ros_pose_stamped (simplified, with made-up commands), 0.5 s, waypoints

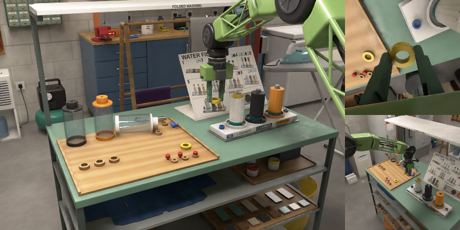R 1008 -40 153, 0 0 -100, -7 -100 0, 36. Base. Camera -56 568 592, 86 -35 -38, -38 -92 0
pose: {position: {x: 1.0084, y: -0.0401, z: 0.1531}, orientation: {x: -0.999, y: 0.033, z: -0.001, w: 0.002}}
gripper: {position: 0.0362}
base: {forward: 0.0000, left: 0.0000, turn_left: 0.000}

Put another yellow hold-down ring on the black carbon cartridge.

pose: {position: {x: 1.0255, y: -0.1574, z: 0.1974}, orientation: {x: -0.998, y: 0.070, z: 0.001, w: 0.000}}
gripper: {position: 0.0275}
base: {forward: 0.0000, left: 0.0001, turn_left: 0.000}
